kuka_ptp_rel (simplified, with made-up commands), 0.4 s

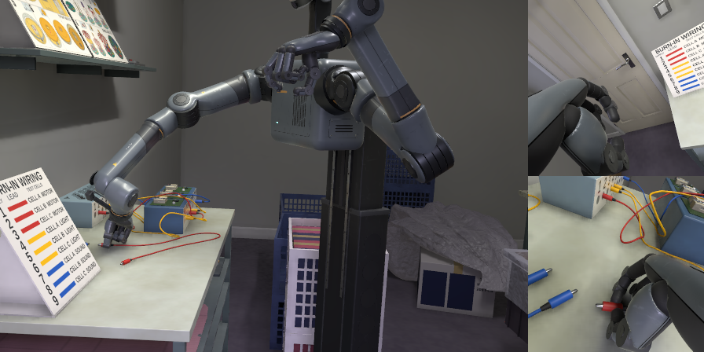R joints 71 26 -110 42 -100 77 -9, 594 -250 819, 31 -13 -94, -55 -83 -6, 0, tips 16 34 107, 25 55 109, 6 44 65, -13 41 59. L joints -7 56 56 136 81 -99 13, 392 440 1297, 20 -2 -98, -97 11 -20, 10, tips 18 -28 107, 26 -65 109, 6 -44 75, -13 -40 67. Torso joints 770. Base. Camera 923 1380 1307, -45 -88 -16, -89 45 4

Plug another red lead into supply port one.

R: PTP_REL {A1 2.88, A2 3.74, A3 0.02, A4 6.20, A5 0.31, A6 1.62, A7 1.49}
R: SET_thumb({thumb_x -1.1, thumb_y -5.9, thumb_z 3.8})
R: SET_index({index_x 0.0, index_y 4.7, index_z 3.9})
R: SET_middle({middle_x 0.0, middle_y 1.0, middle_z -1.3})
R: SET_ring({ring_x -0.1, ring_y 0.5, ring_z -1.0})
L: PTP_REL {A1 -0.01, A2 -0.02, A3 0.04, A4 0.05, A5 0.02, A6 -0.03, A7 0.01}
L: GRIP(10.3)
